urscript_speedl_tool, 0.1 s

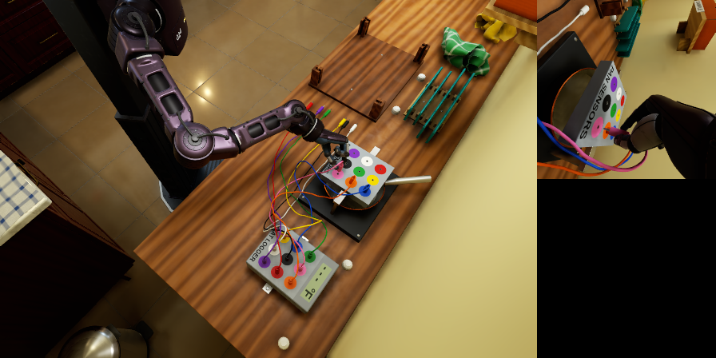R 188 761 439, 29 66 -69, 93 -2 37, 2, tips 14 29 105, 13 50 106, 6 38 55, -9 35 49, -18 34 45. Base. Camera 942, -1 89 46, 100 2 0

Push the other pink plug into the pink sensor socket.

speedl(in_tool([0.000, 0.000, 0.000, 0.00, 0.00, 0.00]), a=5)
rq_move(255)
set_thumb([0.000, 0.000, 0.000])
set_index([0.000, 0.000, 0.000])
set_middle([0.000, 0.000, 0.000])
set_ring([0.000, 0.000, 0.000])
set_little([0.000, 0.000, 0.000])
set_base([0.000, 0.000, 0.00])
